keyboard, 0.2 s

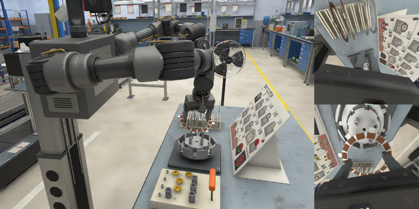R 158 413 899, -5 93 36, -99 0 -14, 88. L 242 345 1110, 15 95 -28, 75 -29 -59, 14. Base. Camera 575, -1 36 93, 100 2 0

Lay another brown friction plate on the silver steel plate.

R> a1 f13 s21 k10 l1 z3 L> d24 f19 w22 i7 q11 j5
